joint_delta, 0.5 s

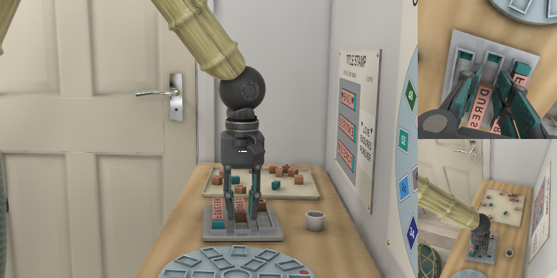R joints 159 -4 -6 122 9 -37 106, 607 -248 848, 1 1 -100, -89 46 0, 29. Torso joints 418. Camera 147 -1005 1150, 45 87 -18, 89 -46 -1

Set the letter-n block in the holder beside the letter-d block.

R500469550436457474471500
